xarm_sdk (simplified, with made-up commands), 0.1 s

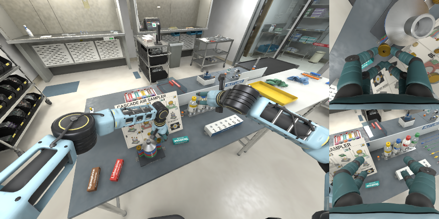R 543 -260 380, 81 -7 -58, -9 -100 0, 83, tips 19 -50 131, 19 49 131, -19 49 131, -19 -49 131. L 513 -21 128, 0 0 -100, 51 86 0, 19, tips 19 18 130, 19 -17 131, -19 -3 130, -19 6 130. Base. Camera 138 -10 698, 73 -7 -68, -10 -100 0
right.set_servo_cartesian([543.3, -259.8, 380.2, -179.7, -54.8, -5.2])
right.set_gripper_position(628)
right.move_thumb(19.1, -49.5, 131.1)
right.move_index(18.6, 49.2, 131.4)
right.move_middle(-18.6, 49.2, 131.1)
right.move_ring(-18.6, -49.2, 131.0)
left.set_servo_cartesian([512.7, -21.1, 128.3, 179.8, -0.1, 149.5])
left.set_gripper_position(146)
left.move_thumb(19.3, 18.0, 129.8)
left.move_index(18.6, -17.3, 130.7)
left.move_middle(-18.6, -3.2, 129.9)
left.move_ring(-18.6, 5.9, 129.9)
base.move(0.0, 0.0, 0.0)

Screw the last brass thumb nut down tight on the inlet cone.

right.set_servo_cartesian([543.0, -260.1, 380.2, -179.6, -54.8, -5.2])
right.set_gripper_position(626)
right.move_thumb(19.1, -49.4, 131.1)
right.move_index(18.6, 49.0, 131.4)
right.move_middle(-18.6, 49.4, 131.1)
right.move_ring(-18.6, -49.4, 131.0)
left.set_servo_cartesian([506.5, -27.6, 128.6, 179.8, -0.2, 124.0])
left.set_gripper_position(31)
left.move_thumb(18.9, -12.8, 112.9)
left.move_index(19.6, 27.7, 96.7)
left.move_middle(-18.6, 36.7, 92.9)
left.move_ring(-18.6, -34.7, 93.7)
base.move(0.2, 0.0, 0.0)
